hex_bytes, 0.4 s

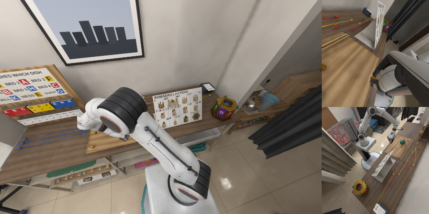R -263 731 371, 0 100 -1, 98 1 20, 2, tips 21 51 177, 23 86 178, 9 62 93, -14 58 82, -30 59 74. Base. Head -15 48. Camera 1596, 0 74 67, 100 0 0

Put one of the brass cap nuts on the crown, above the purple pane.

8B7D7E6FC80D80587FFFF7F47F77F88008008008028077EE7F58167EF800800800800800800800800
